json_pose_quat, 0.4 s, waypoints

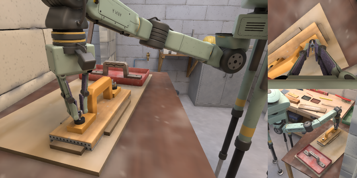R 536 577 981, 0 0 -100, 36 93 0, 15. Base. Camera 266 811 1169, 42 -82 -38, -88 -47 2
{"arm": {"position": [0.536, 0.577, 0.981], "rotation": [0.002, 0.183, 0.983, 0.000], "gripper": 0.015}, "base": [0.000, 0.000, 0.000]}

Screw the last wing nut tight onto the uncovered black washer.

{"arm": {"position": [0.536, 0.577, 0.977], "gripper": 0.000}}
